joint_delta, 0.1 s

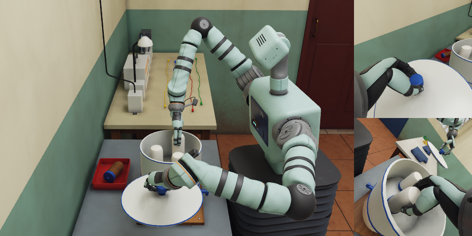R joints 143 55 -146 125 -160 -15 -87, 399 -99 280, 0 -1 -100, 22 98 -1, 44, tips 13 12 105, 17 69 105, 3 68 105. L joints 53 83 -30 94 136 -75 31, 517 304 367, -18 -47 -86, -93 36 0, 27, tips 13 -18 104, 17 -57 105, 3 -58 105. Torso joints 244. Base. Camera 615 1195 1081, -14 -87 -47, -99 16 0

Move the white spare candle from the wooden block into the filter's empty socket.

R487494503474503438474485t501528493i499480496m501490498 L501500500500501499501485t502484496i500511497m500504498 B500500500
